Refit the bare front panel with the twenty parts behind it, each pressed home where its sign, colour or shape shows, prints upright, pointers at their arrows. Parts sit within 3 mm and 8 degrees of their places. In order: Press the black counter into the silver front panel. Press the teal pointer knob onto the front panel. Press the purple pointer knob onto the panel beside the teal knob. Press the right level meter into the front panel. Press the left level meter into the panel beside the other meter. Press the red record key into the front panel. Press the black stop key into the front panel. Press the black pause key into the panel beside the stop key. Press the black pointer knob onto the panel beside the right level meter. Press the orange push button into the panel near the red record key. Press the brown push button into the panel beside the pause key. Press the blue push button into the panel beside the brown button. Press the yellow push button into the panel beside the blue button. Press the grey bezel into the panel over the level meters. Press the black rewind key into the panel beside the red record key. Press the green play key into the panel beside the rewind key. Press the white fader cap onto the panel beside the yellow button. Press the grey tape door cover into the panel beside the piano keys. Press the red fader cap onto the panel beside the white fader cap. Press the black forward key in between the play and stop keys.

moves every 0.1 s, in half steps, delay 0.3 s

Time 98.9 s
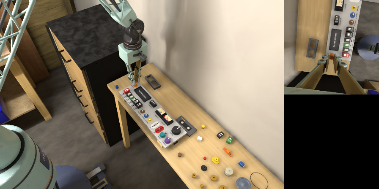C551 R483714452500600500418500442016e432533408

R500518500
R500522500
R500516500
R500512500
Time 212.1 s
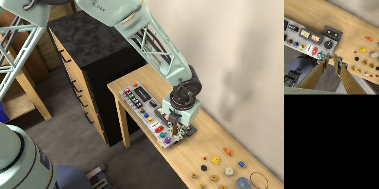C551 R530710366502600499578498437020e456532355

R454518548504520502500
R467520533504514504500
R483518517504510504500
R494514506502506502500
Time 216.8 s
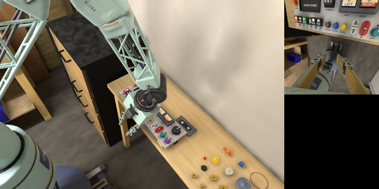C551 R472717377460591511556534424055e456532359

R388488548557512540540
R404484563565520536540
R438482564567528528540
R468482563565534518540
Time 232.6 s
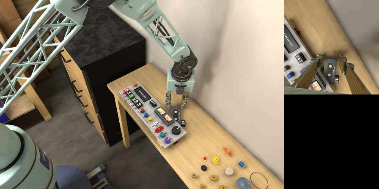C551 R539727417501600507600500493055e468552385

R509514484484480497500
R499512482488478496500
R497504484494482498500
R498498488498488500500
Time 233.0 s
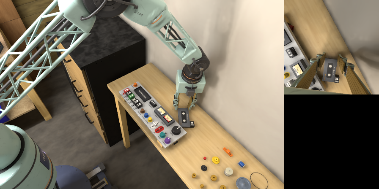C551 R548728415498600504600502500055e473557382

R502498494
R500498496
R496498498
hold
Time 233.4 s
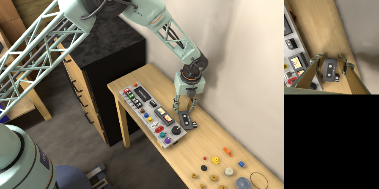C551 R547729412500600501599500512055e473557383

hold
hold
R500474500
R500448500500496500500
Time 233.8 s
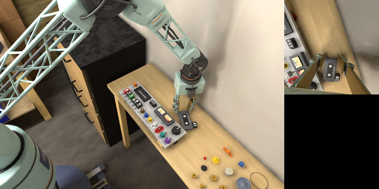C551 R547729411500600500599500512055e472557383

R496432500500476500500
R496442500500454498500
R490456500498436498500
R484468499498424498500
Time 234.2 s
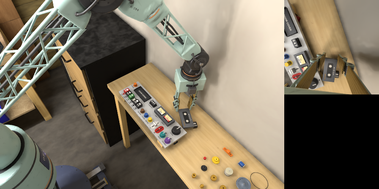C551 R547721411500600500599500515055e470554382

R480480501498418498500
R480482501498416498500
R480486501496416500500
R480488501496418500500
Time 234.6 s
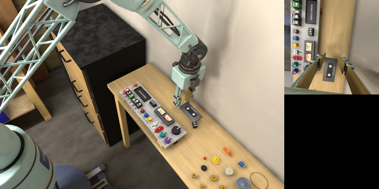C551 R544713411502600500579498561055e464546381

R480490503496418500500
R480490505496418498500
R482492507496416498500
R484494507496414498500
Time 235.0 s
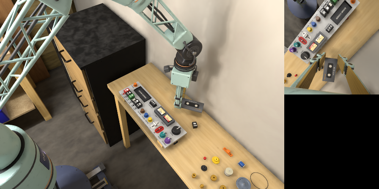C551 R540710411504600500529499596055e460542381

R488494510496414498500
R490494512494414498500
R491496516494414498500
R493498518494414496500
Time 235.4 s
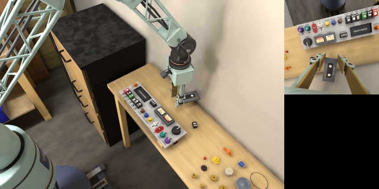C551 R536708413506600500466502594055e456539381

R497500518494414496500
R499500518492412496500
R501500520492412498500
R503500524492414498500
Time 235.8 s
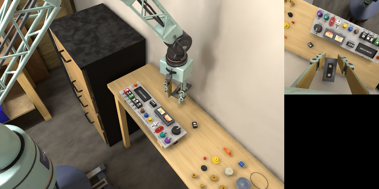C551 R535707416508600500416507555055e454537383

R507502526492414496500
R509504526492414496500
R511504526492414496500
R513506526492412496500
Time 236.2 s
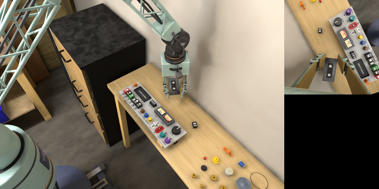C551 R535707421510600500401510492055e453538386

R515508529490414496500
R515508527490414496500
R513512524488414496500
R511516520488412496500
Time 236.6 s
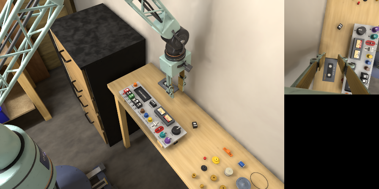C551 R538709427512599500427509433055e454540389

R509528516490426496500
R504542508494448498500
R502552504498470498500
R500554502
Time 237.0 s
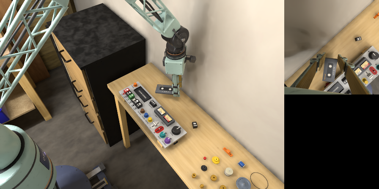C551 R540712432515599500481502402055e455543393

R500540500
R500524500
R500508500500500500500
hold
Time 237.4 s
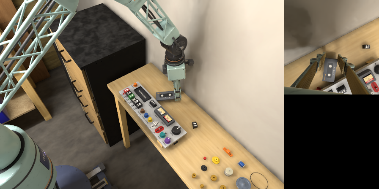C551 R541722433515599501500501400055e459549396

hold
R484500499
R468500499500498502500
R456504500500498506500
R450512500500500512500
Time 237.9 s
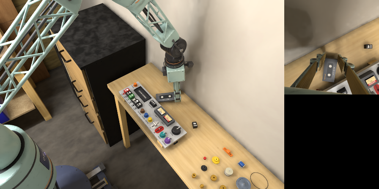C551 R541724433516599501500501400055e461550396

R448518498499500516500
R450514498499500516500
R458510498499500514500
R468508501500500512500
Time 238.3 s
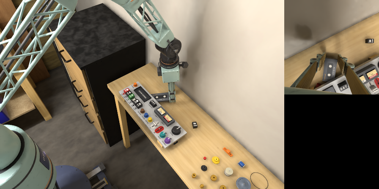C551 R532726432512599501501501400055e458548397

R480506499
R490502500500502504500
R494500498500508502500
R496500498500514502500
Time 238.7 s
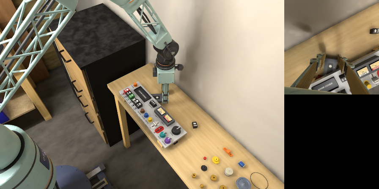C551 R523728432504600500501500400055e458549398

R504498506500514498500
R513494519500510494500
R517490527498510492500
R515490529498512490500
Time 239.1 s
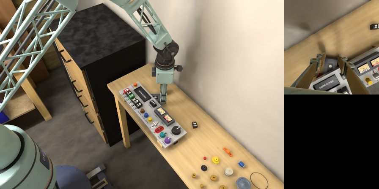C551 R522728432502600500495500400055e459549398

R509486536497508484500
R504482544497502480500
R502486552499500486500
R502496554500502496500
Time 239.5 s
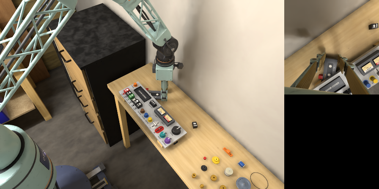C551 R524727437506600499487500401055e457549401

R492506546502510506500
R483512533504518510500
R477516519505522514500
R482516509507524516500
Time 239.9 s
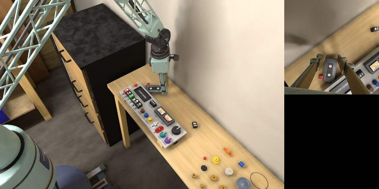C551 R525724447515599497485500401055e452548408

R492514500507518516500
R496512496505512514500
R498508498504508508500
hold
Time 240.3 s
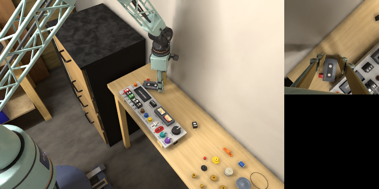C551 R522727452507600497470500405055e454552411

R498498498502502500500
R498496496
R498496496
hold
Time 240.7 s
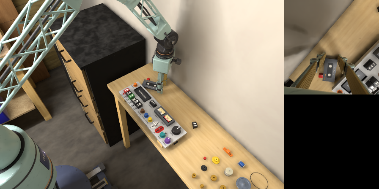C551 R521729452500600500464500407055e457555409

hold
hold
R500476500
R498448496498504500500
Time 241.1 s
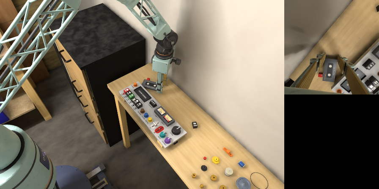C551 R521728451500600501463501407055e457554408

R485426477498524502500
R470430453500544502500
R453444426500556502500
R443464410500560502500
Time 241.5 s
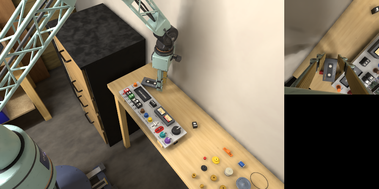C551 R520721450500600500461500408055e455551407

R443486410498552504500
R449498418496538504500
R460508437496522504500
R470514455
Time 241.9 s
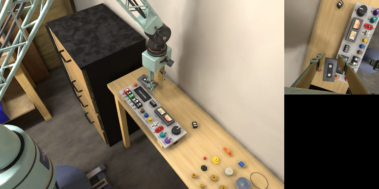C551 R510711434502600502427503431055e446536396

R483516475
R494512490
R500506496
hold
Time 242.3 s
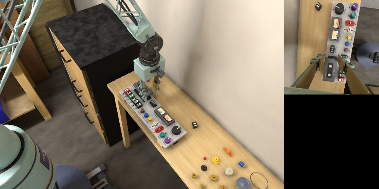C551 R502712422501600501418501442055e443531389

hold
hold
R500512502
R500524502500502500500
R500526502
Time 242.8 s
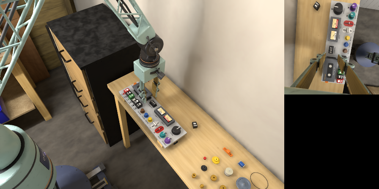C551 R502714421500600500419500442055e444531389

R500518500
R500512500
R500512500
R500508500
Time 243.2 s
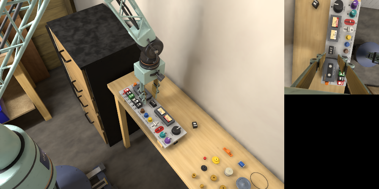C551 R502717422500600500418500443055e446534391

R500508500
hold
hold
R500502500500500500510
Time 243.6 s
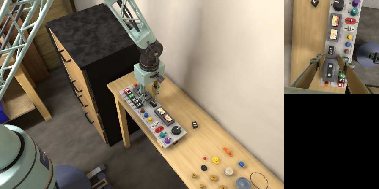C551 R502720422500600500418500443055e447535391

R500502500500500500508
hold
hold
R494498498
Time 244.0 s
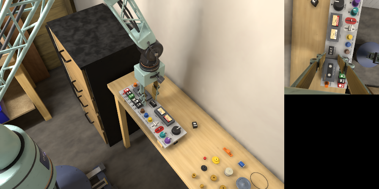C551 R502720422500600500418500443055e448536392

R496480498
R494462500
R487452516
R477460535500500500460
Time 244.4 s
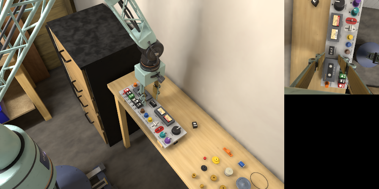C551 R503720422500600500418499442062e448536392

R466480549500500500460
R464504553500500500460
R470524543500500502460
R481528527
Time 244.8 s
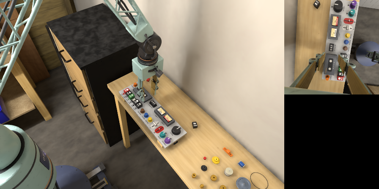C551 R500712425500600500418500443054e441530391

R492520512
R498512504
R500512500
R500518500
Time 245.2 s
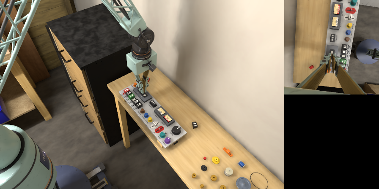C551 R493715434500600499418500443000e439532398

R500520500
R500518500
R500518500
R500522500
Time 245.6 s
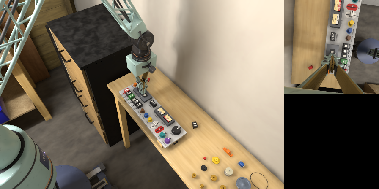C551 R493718435500600500418499443000e441534399

R500526500
R500532500
R500534500
R500536500
R500538500
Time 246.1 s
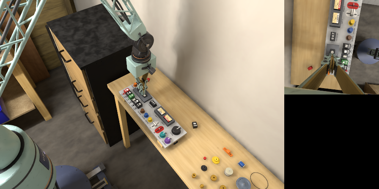C551 R493719435500600500418500443000e442535400

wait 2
R500514500
R500490500500504500500
R502474504498526496500
R502466508498548492532
R501474514498558492500
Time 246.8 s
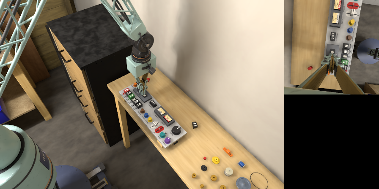C551 R493719435500600500418500443000e442535400

R501484514498560492500
R501490518500560490500
R503492520500560490500
R503492520502560490500
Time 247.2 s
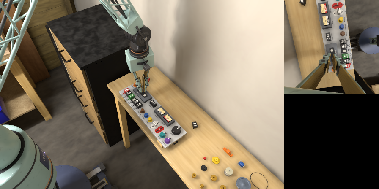C551 R493714437504600498403504474018e437531400

R503494522502558490500
R501494522502558488500
R501496522504558488500
R501496524506558488500
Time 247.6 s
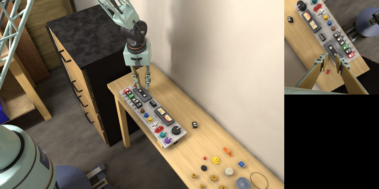C551 R494712441510599496402510518032e433530402

R503496524506556488500
R503498524506556488500
R503498526508558488500
R503498524509558486500
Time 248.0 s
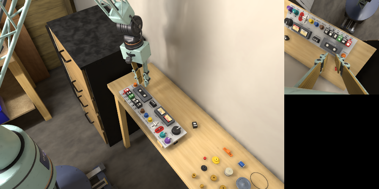C551 R494711446516599494420517558032e430530406

R503498526509556486500
R503500528511556486500
R503500530513558486500
R503500532513558484500
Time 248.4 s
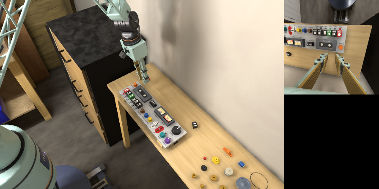C551 R495710451522597491453518586032e428531411

R503500532513558484500
R503502534515558485500
R505502538517556485500
R506506544515552485500
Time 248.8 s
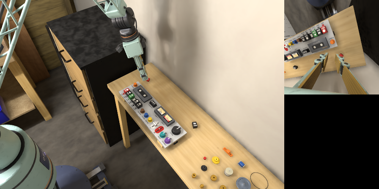C551 R496710457527596489495513599032e426533416

R504510546510532488500
R504514544504512494500
R503514526
R502512512
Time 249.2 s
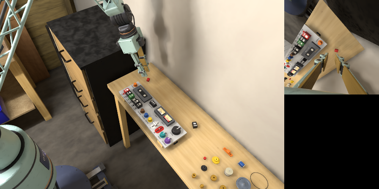C551 R497711466532594487535501594032e424536423

hold
R500500500
hold
R500500500
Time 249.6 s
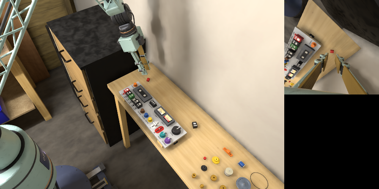C551 R497714471533593486537500593032e424540428

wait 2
R500522500
R500544500500498500500
R502556500
R500550500500498500500
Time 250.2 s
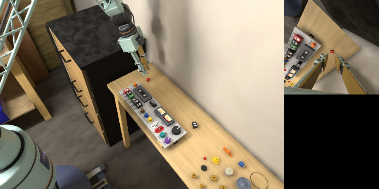C551 R497714471533593487536500593032e424540427

R500542500
R500534500
R500520500
R500514500
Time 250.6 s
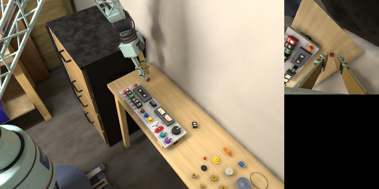C551 R497723471533593487535500594032e427546432

hold
R500502500
hold
R500500500500500500479
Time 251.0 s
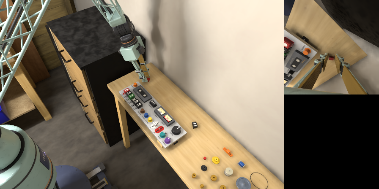C551 R497729471533593487535500594032e429550434

hold
hold
hold
hold
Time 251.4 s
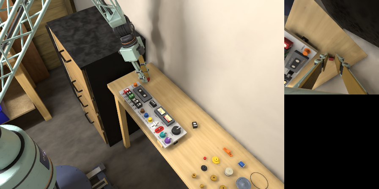C551 R497729471533593487535500594031e429550434

hold
hold
hold
R500480500502500502500
